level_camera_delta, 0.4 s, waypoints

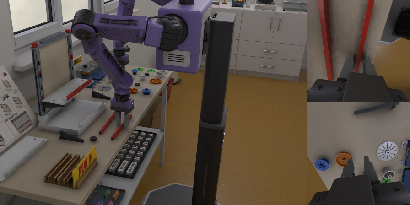R -171 659 1807, -1 100 0, -96 -1 27, 27. L -120 739 1388, 1 100 0, 96 -1 -29, 27. Base. Camera 1521, 1 41 91, 100 -3 0

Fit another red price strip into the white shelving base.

R500500500 L500509498500500500500 B500500500
